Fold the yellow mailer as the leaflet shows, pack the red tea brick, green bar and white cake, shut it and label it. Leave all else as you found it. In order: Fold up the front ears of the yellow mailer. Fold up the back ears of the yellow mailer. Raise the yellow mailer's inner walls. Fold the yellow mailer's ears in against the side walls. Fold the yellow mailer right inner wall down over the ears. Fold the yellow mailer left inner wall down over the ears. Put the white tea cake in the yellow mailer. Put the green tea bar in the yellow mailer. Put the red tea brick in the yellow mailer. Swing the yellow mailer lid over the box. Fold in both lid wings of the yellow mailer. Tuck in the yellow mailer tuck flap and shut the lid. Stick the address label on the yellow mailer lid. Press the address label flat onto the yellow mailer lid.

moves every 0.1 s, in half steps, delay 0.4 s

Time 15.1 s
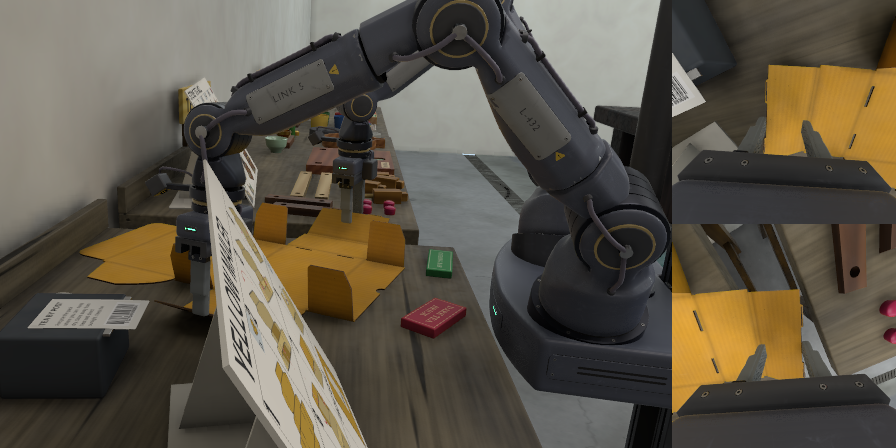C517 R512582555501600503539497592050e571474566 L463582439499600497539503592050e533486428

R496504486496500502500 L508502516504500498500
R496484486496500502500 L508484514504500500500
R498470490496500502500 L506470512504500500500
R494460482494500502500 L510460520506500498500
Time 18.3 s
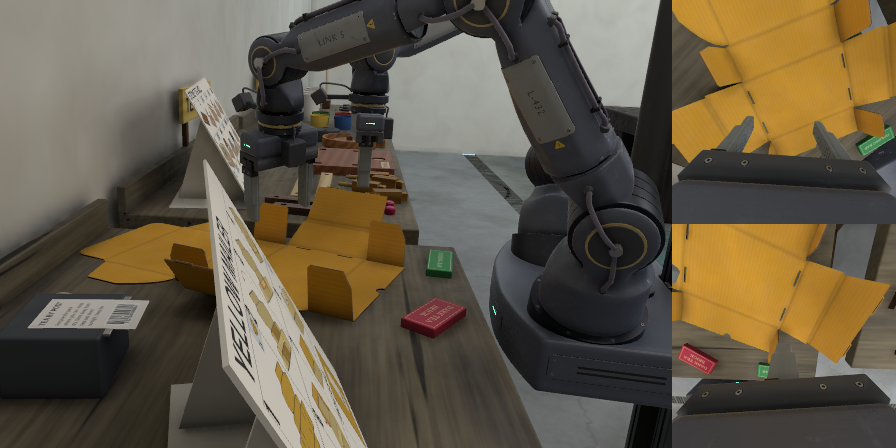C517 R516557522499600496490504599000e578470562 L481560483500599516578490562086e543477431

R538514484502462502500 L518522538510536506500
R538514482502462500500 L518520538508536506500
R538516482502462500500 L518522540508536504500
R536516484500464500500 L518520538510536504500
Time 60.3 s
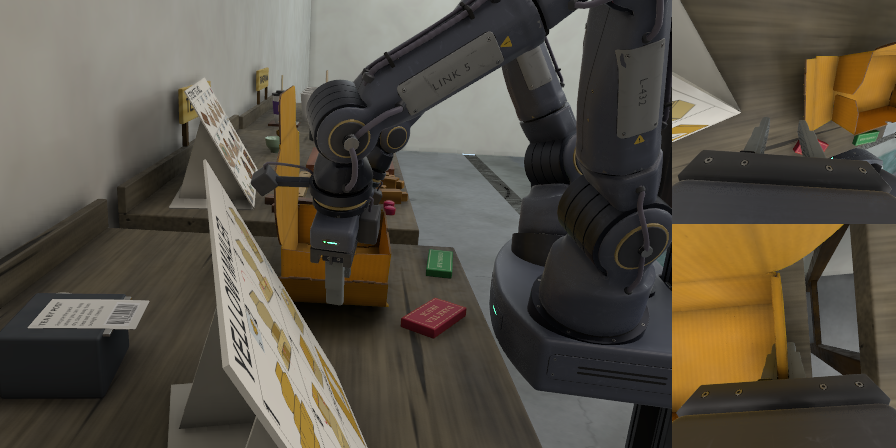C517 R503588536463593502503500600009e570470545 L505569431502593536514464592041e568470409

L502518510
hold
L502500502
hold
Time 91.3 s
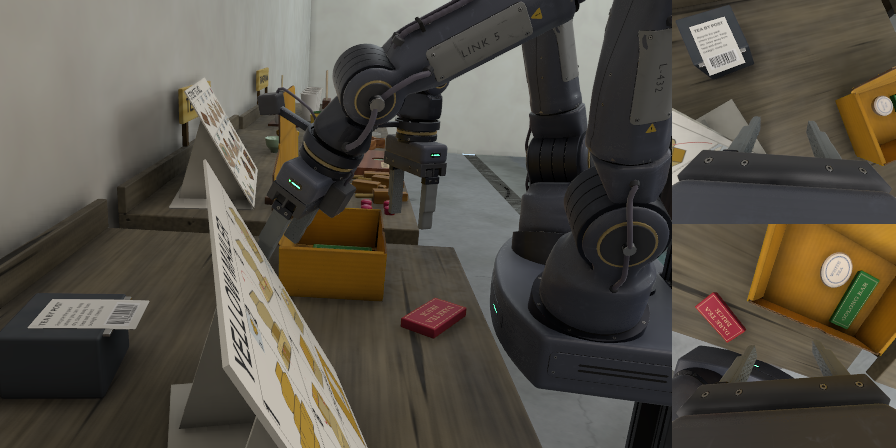C517 R534563489500600500454500589081e585463533 L484556430458587524542495591067e577465414

R520530416498468500500
R514520444498478500500
R508510472498488500500
R502500490
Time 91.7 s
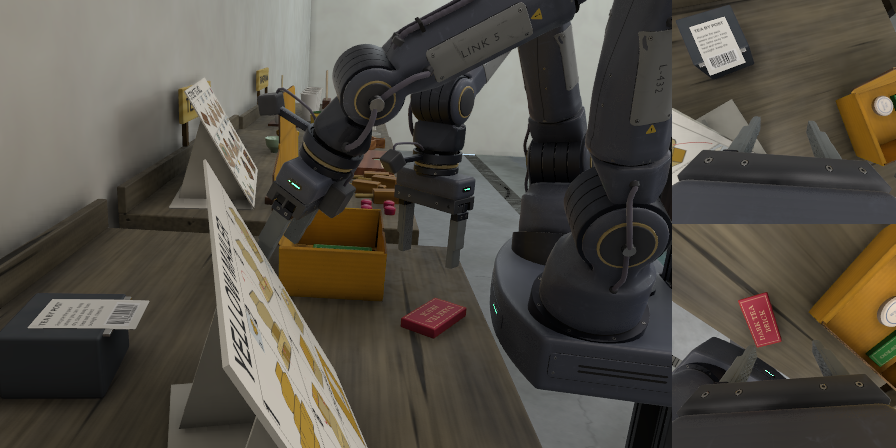C517 R538572467500600501430500571081e580468518 L484556430458587524542495591067e577465414

R502498498
hold
hold
hold
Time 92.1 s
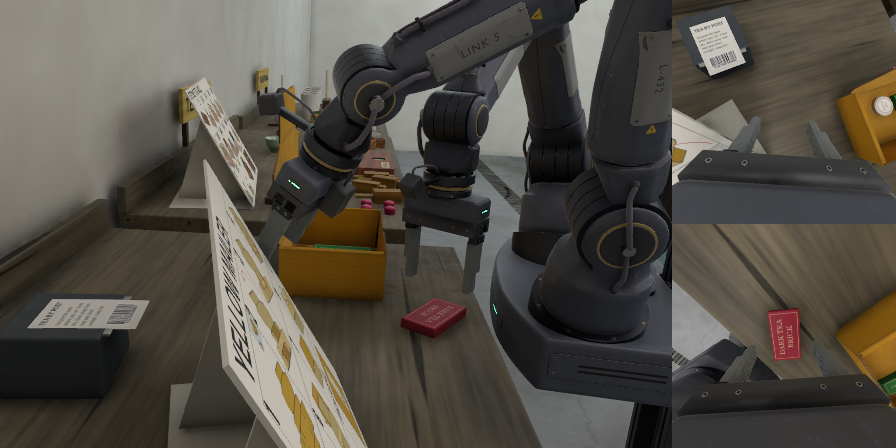C517 R541575456500600500421500561081e577472510 L484556430458587524542495591067e577465414

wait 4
R502526506
R502550508
R500556508
R500548506
R500538504
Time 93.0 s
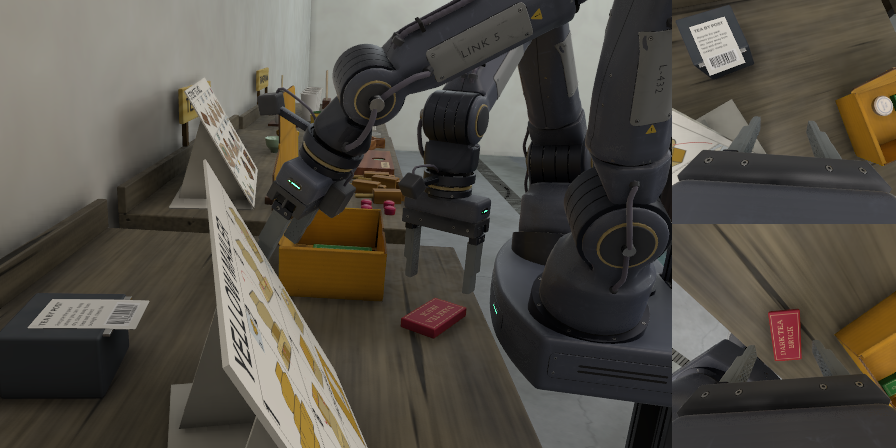C517 R541575456500600500421500561081e577472510 L484556430458587524542495591067e577465414

R502528502
R502516502
hold
hold
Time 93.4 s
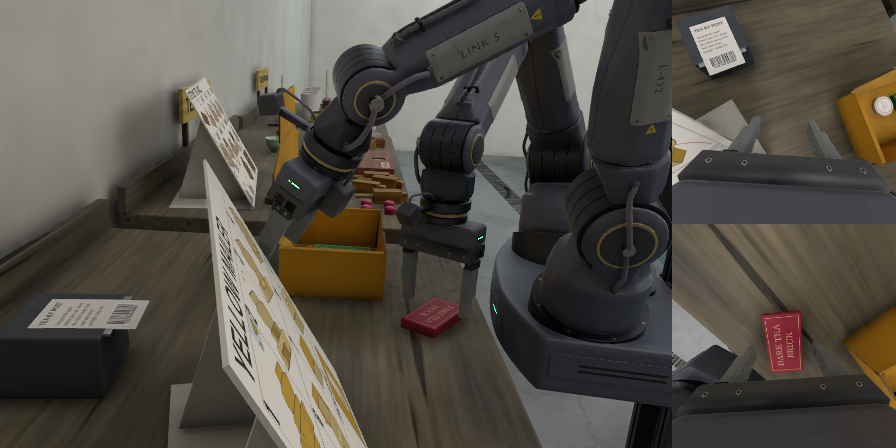C517 R540586457500600500421500561081e573476506 L484556430458587524542495591067e577465414

R502498500500500500470
hold
hold
hold
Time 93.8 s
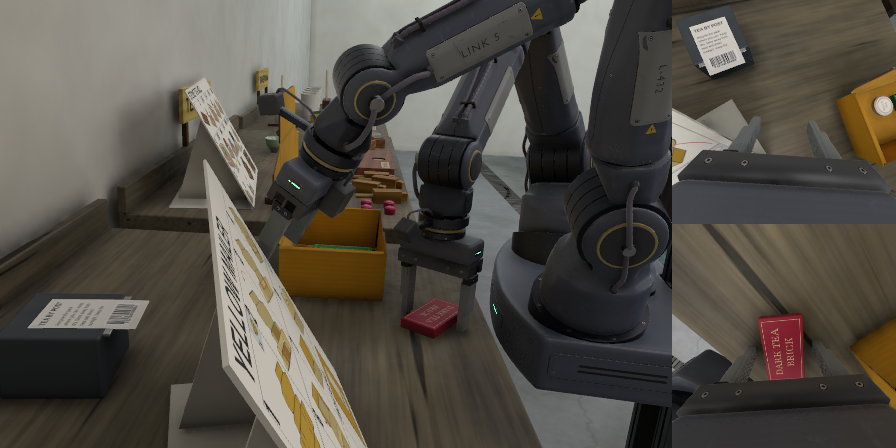C517 R540590457500600500421500561081e572478504 L484556430458587524542495591067e577465414

R502498502
hold
hold
hold
hold
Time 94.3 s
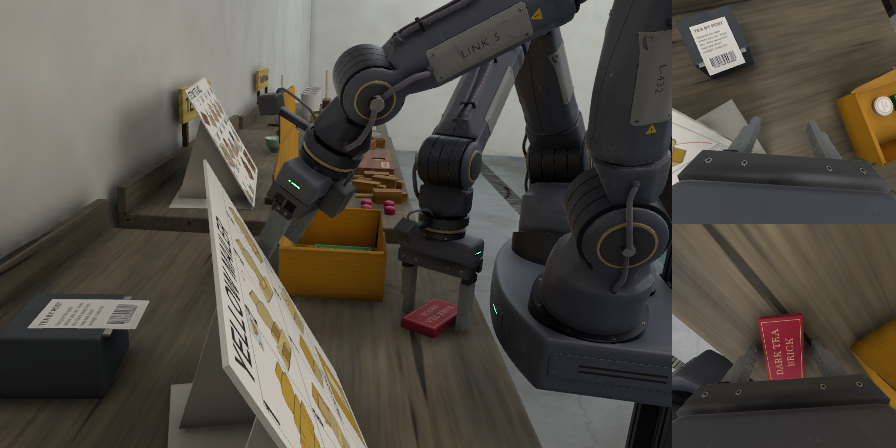C517 R540590457501600500421500561070e572478504 L484556430458587524542495591067e577465414

hold
R500472504500502500500
R498446506500506500500
R492432510500516500500
R484434518500524500500
R476434526500532500500
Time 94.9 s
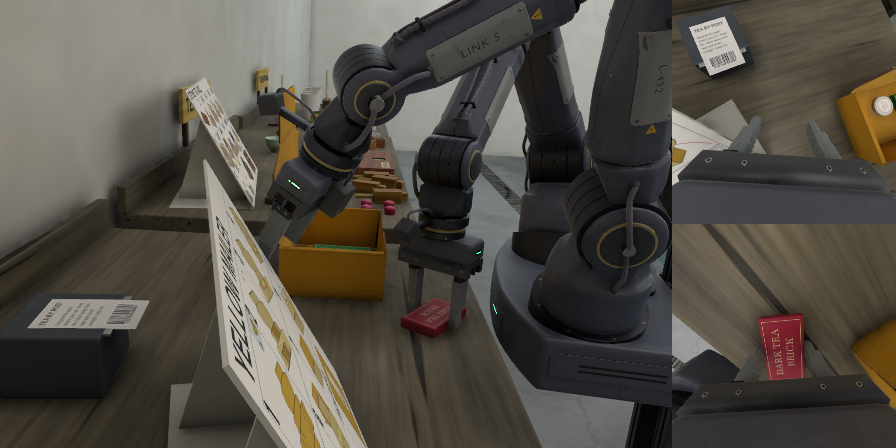C517 R540590457501600500421500561055e572478504 L484556430458587524542495591067e577465414

R470440532500536500500
R464450534500538500500
R456456538500538500500
R452464542502538500500
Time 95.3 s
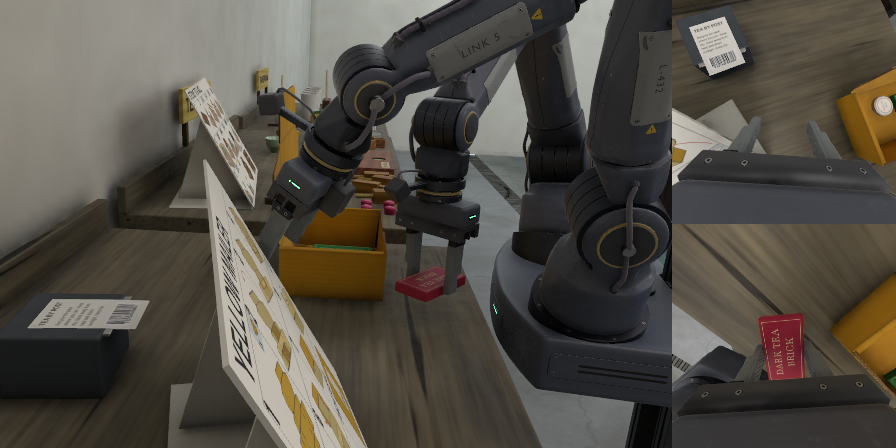C517 R538576460501600500430501571055e576473510 L484556430458587524542495591067e577465414

R448470546502538502500
R448482548500536502500
R448490550500536500500
R448500552500538500500
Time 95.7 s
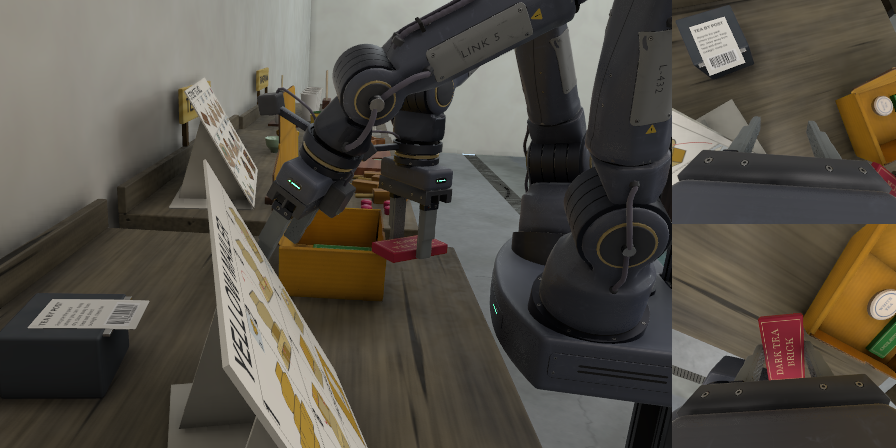C517 R529566467501600500452501588055e577470516 L484556430458587524542495591067e577465414

R452508552500536500500
R454514552500536502500e482510498
R462516544500532502500
R476512530500520500500
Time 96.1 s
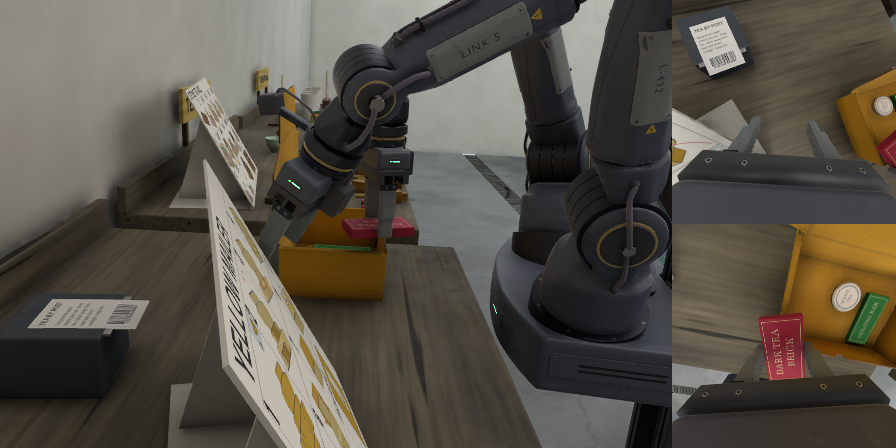C517 R518563477501600500477500597055e575470519 L484556430458587524542495591067e577465414

R488504516500508500500
hold
R500498502
R502498502
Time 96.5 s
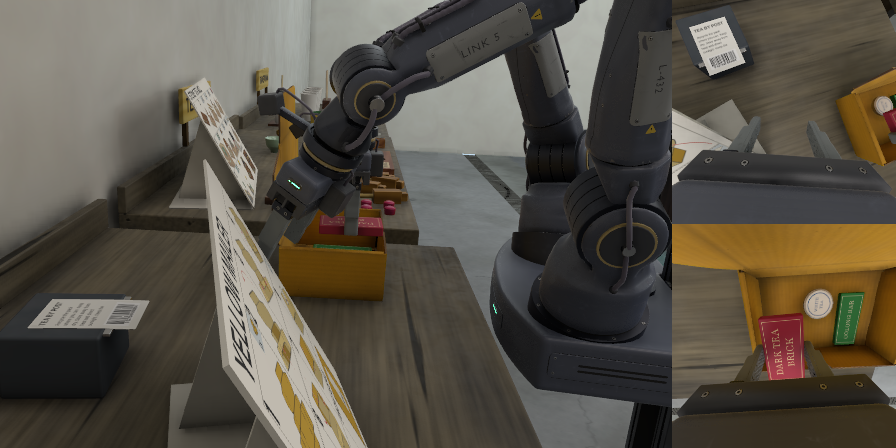C517 R508566487500600500502500600055e571472519 L484556430458587524542495591067e577465414

hold
R502504502
R504534500
R504566500
R504582502
R504574502
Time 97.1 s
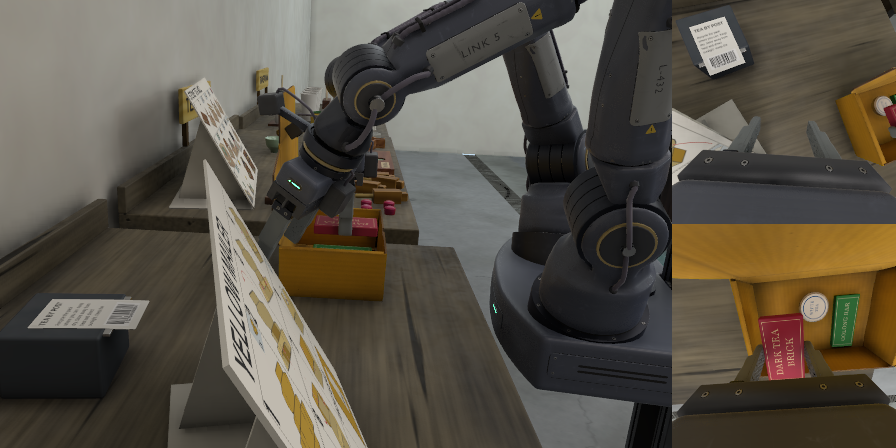C517 R507567489501600500504500600055e570473520 L484556430458587524542495591067e577465414

R504560502
R502546500
R502526500
R502510502500500500510
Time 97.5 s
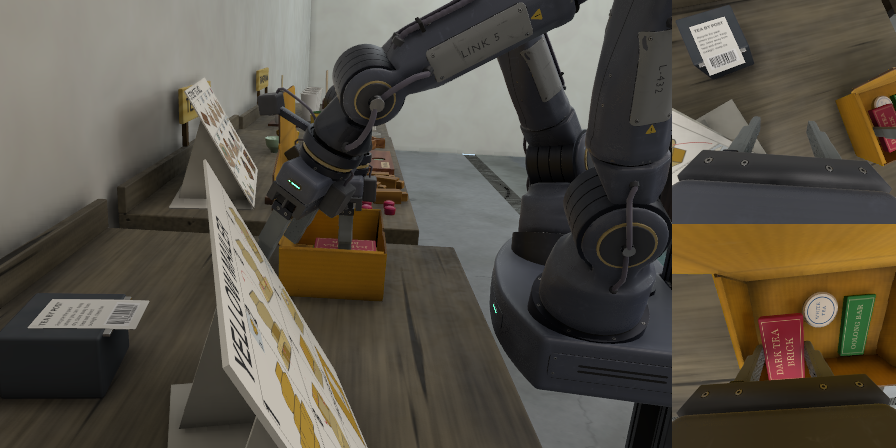C517 R507579488501600500504500600055e566476517 L484556430458587524542495591067e577465414

R502502502
R502500502
hold
R502500502
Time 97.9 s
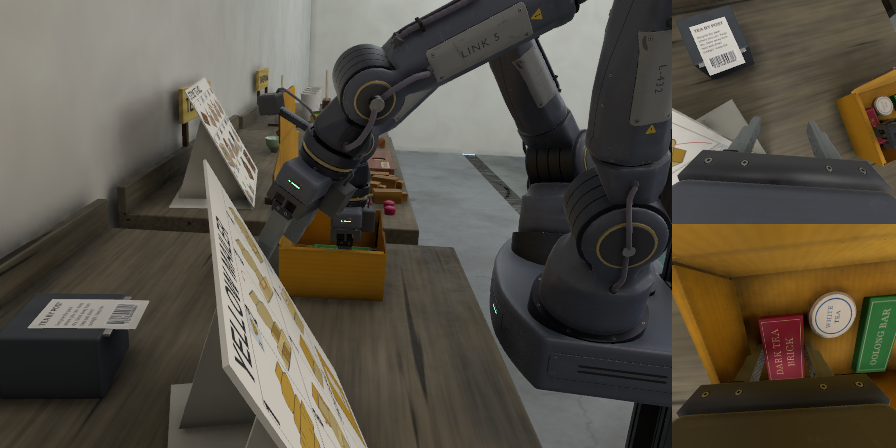C517 R508589488501600500504500600055e561480514 L484556430458587524542495591067e577465414

hold
hold
hold
R502470500 L500476514498500498521
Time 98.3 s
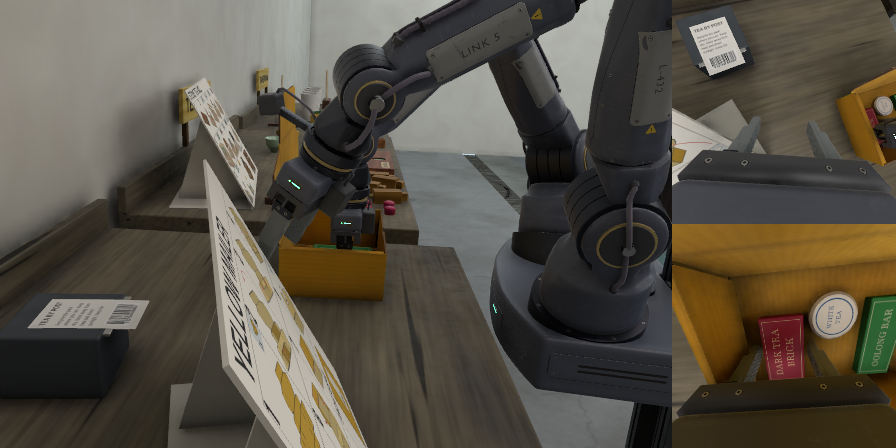C517 R508590489501600500504500600065e561480514 L484556430458587524542495591067e577465414

R502440502 L498454528494500496500
R500416504 L496442536492502494500
R500406508500498502523 L496446536492500494500
R496400516500496502500 L494448536494500494500
R492402528500494504500 L494450538494500494500
R486402542502490504500 L492448542492500494500
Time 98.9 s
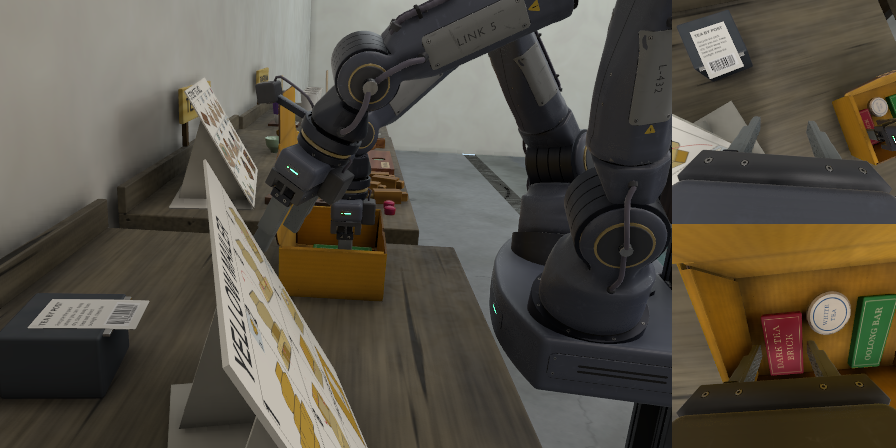C517 R508584489501600500504500600065e564478516 L484551433459589523542496591067e578465414

R482410552502486506500 L494452542492500494500
R478408560502486508500 L492450542494500494500
R478410564502486508500 L494450540494500494500
R480412562502484506500 L494452540494502494500
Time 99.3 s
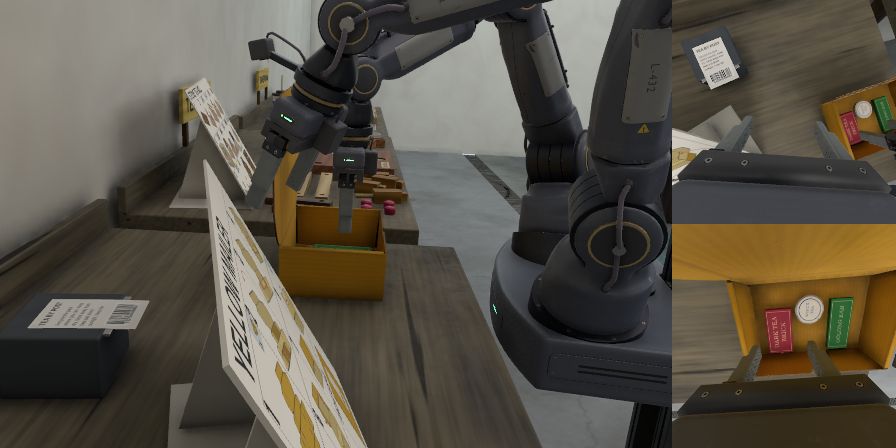C517 R506563492499600500501500600074e571471523 L482540440464591518542499591088e578465415

R480414562502484506500 L494452540492502494500
R480410562502486508500 L492450542492500494500
R478414560502486508500 L494450542494500494500
R474414560502484508500 L494450540494500494500
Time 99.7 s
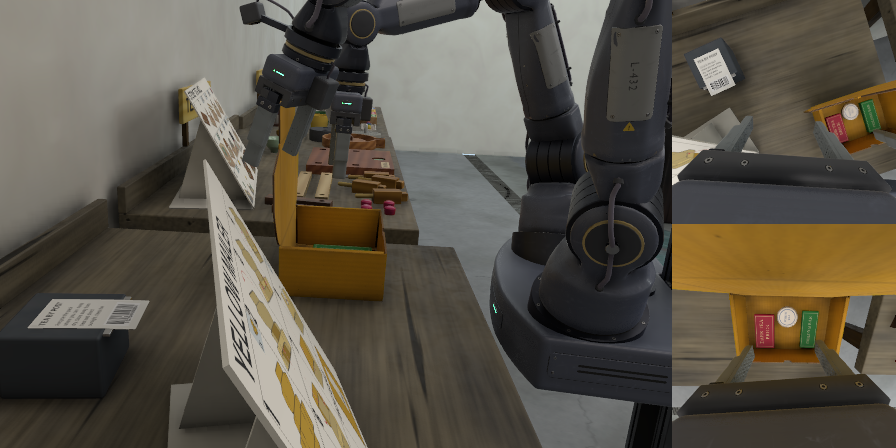C517 R502544504494600501491498600088e576467532 L481530449468594513542501591088e574465418

R470422562502486506500e490504510 L492452540494500494500
R460434560502486508500 L492454542494500494500
R448448558502486508500 L492458542492500494500
R438466558502486508500 L492470546492500494500
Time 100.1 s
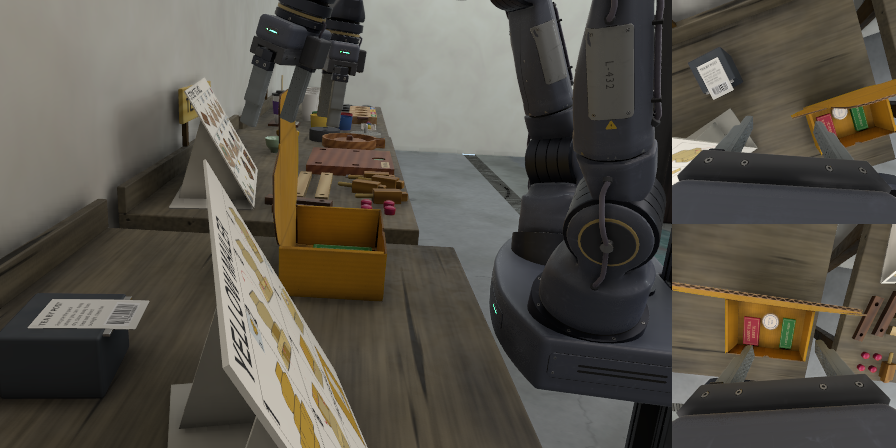C517 R497525517488599501480496598088e579465539 L479520458473596509543504590088e568465423

R434480552502486506500 L492484546494500496500
R452490534502492504500 L496492532496500498500
R478496516 L500494514
R496496504 L502496504
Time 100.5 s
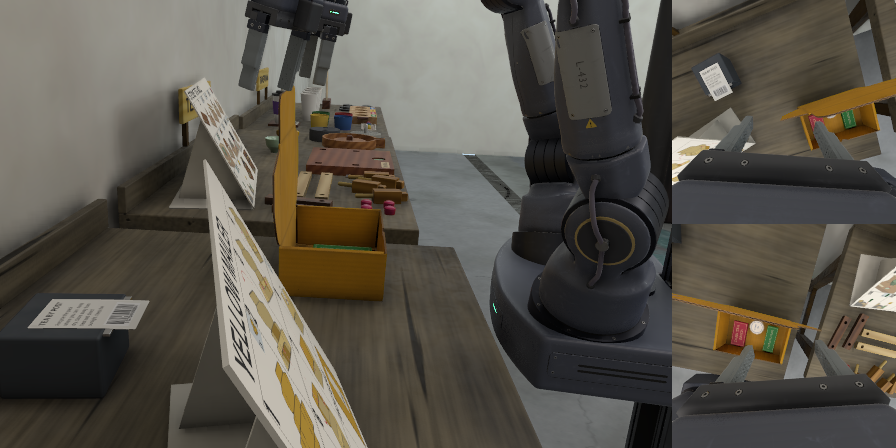C517 R488511530483599501470494595088e574467542 L477510466477597504543507590088e560466431

R502496500500498502500
hold
hold
R502500500
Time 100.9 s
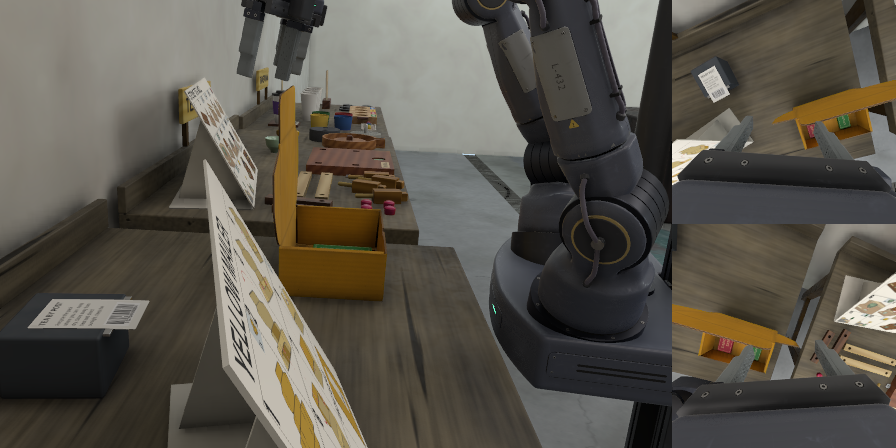C517 R478508538480598501464492593088e565473542 L475508473479598500543509590088e555468437

hold
hold
R502500498
hold
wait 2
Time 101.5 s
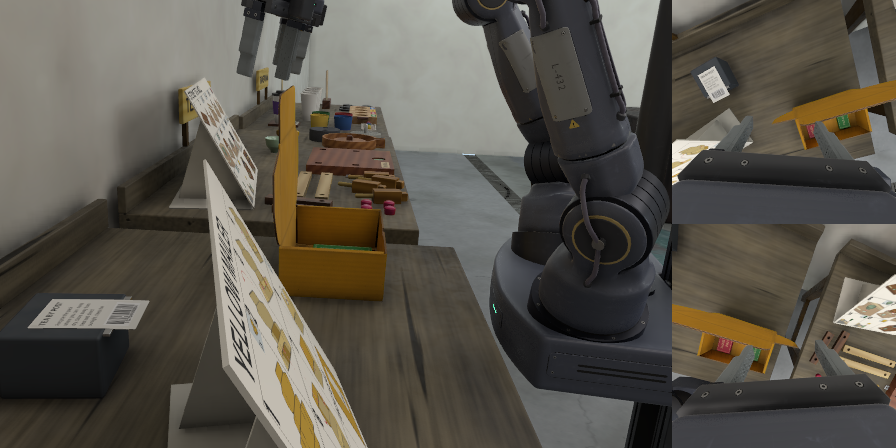C517 R478508538480598501463492593088e565472542 L475508473479598500543509590088e555468437

R502514502500502500500 L502514500
R504528502 L502528500500502500500
R510528500502496500500 L508530500500504500500
R520518498504488502500 L516522502498510500500
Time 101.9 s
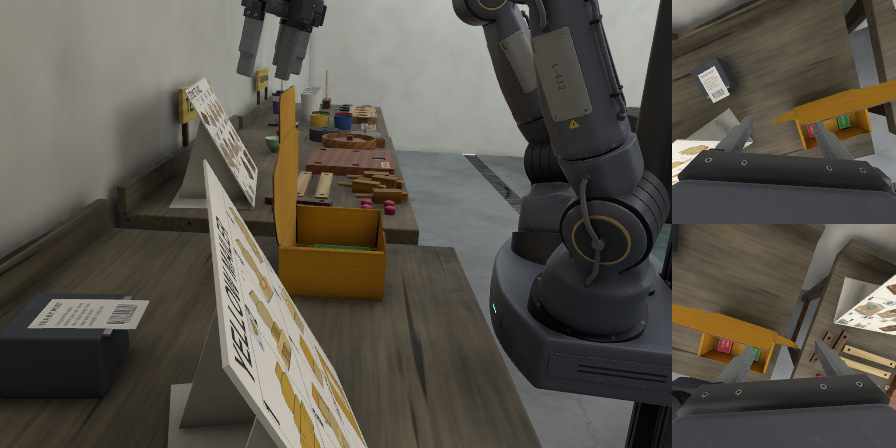C517 R478508537480598501463492593088e565472542 L475508473479598500543509590088e555468437

R530514496504480500500 L526516504496518500500
R538516494506474498500 L534514504494524500500
R536526492508472498500 L534522506494528500500
R534536492508470498500 L532532506492530500500
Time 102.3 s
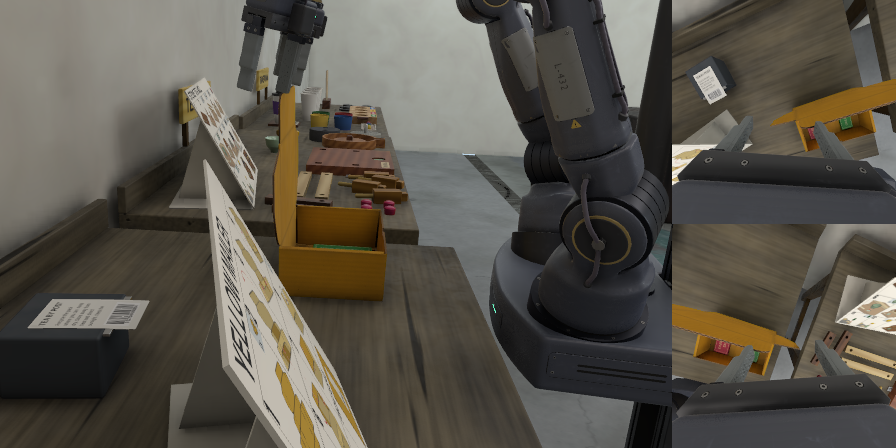C517 R479513537480598501462491592087e567471543 L476513473479598501545509589088e556468436

R528546490510468498500 L528542508490530500500
R524548488510466500500 L524544510490532502500
R518552486510462500500 L520548512492536502500
R512554486508462498500 L514548512492536500500
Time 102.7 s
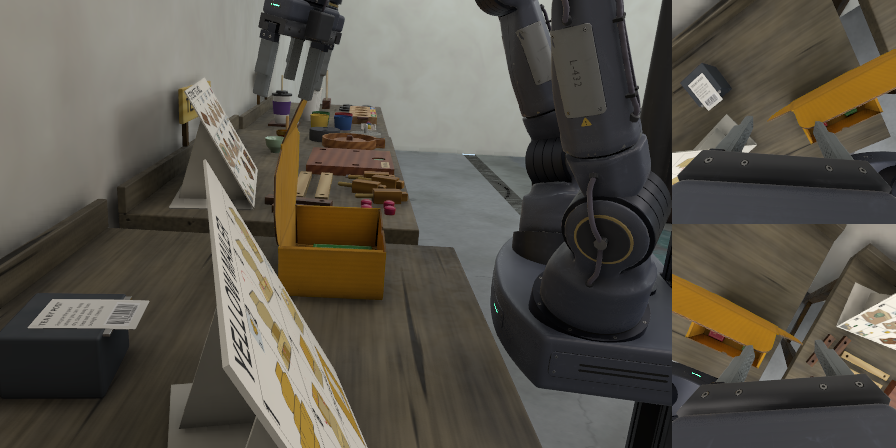C517 R486515536479598500446488583087e574467546 L483515474480598502561511579088e560466432

R502552490508468492500 L504550508492532492500
R496546494506474484500 L500546506492526486500
R494540498504484476500 L496538502494518476500
R494532504500494474500 L494530498498510472500
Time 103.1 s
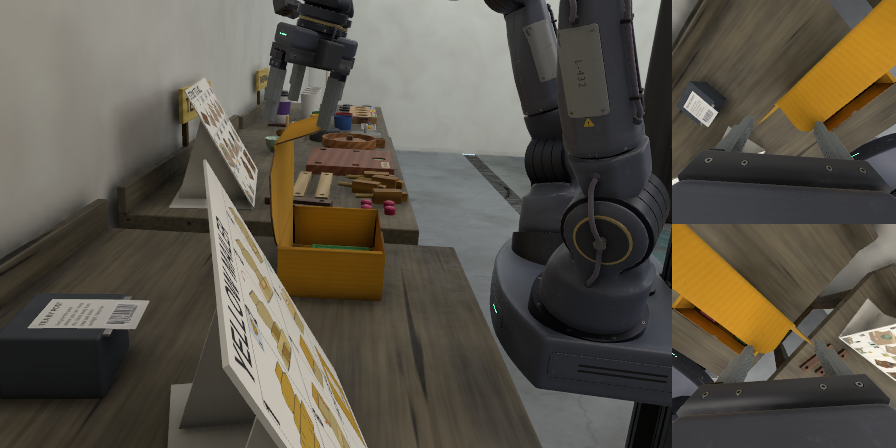C517 R490526534480598501427484566087e579466548 L487525476480598501578516561088e563465430

R496526508488504480500 L496526492510498478500
R500522512478512490500 L500522488520488488500
R504518514476520496500 L502518488524480494500
R504514510478524498500 L502516490522476498500
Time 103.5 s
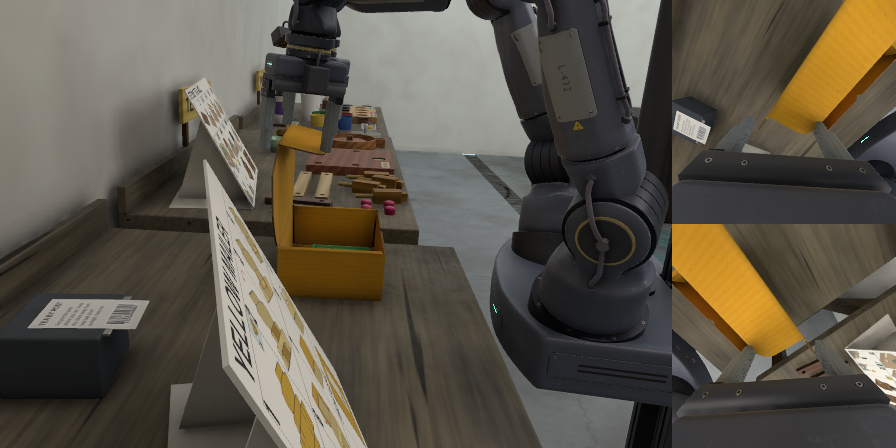C517 R489535533493600501415493553088e571469547 L487534478493600499589507546088e556468433

R504512504490530498500 L504512494512470498500
R508506498502536496500 L506506500500466496500
R508500494508538496500 L508502504492464496500
R508500494508538496500 L510500506490462496500
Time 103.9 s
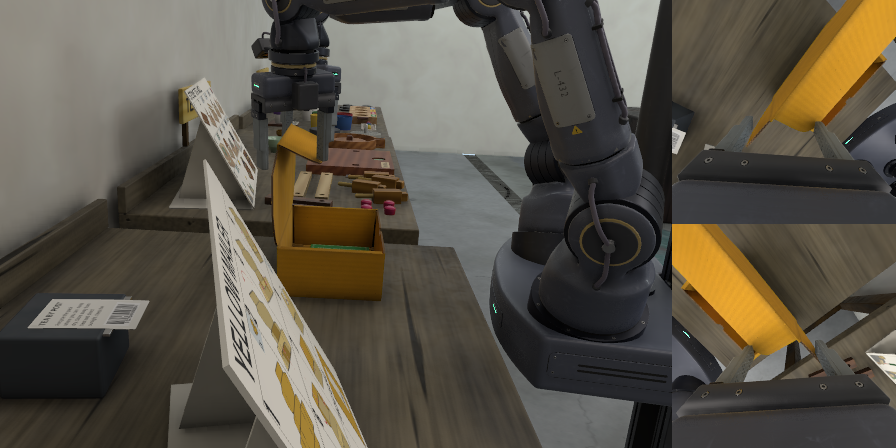C517 R489539535500599487421508561088e566472550 L486539476502599513584492554088e553470431

R510500492508538496500 L512500508492462496500
R512500490506540496500 L512500510494460496500
R512500486502542496500 L512500512496460496500
R512500484500540496500e506496478 L514500514498460496500
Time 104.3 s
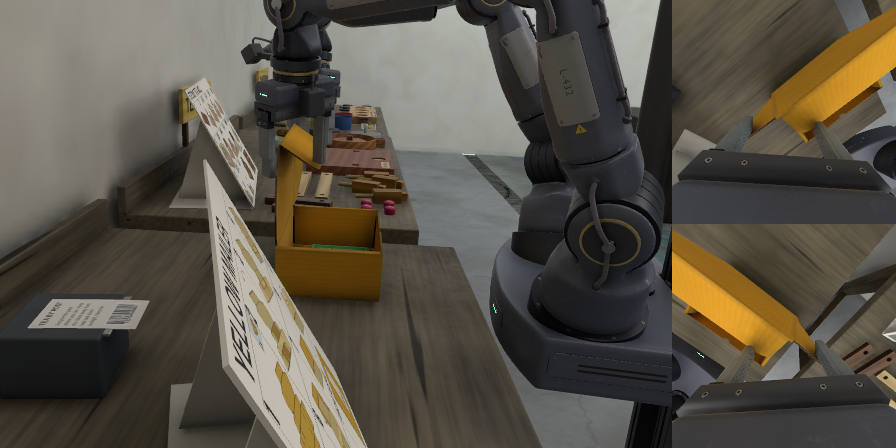C517 R490541535499599488439509579088e567472550 L487541476501599513568490573088e554469430

R514500480498538496500 L514502516502460496500
R514500476496538496500 L514500522504462496500
R514500470494538496500 L516500530506462496500
R514500464490536496500 L518500536508464496500
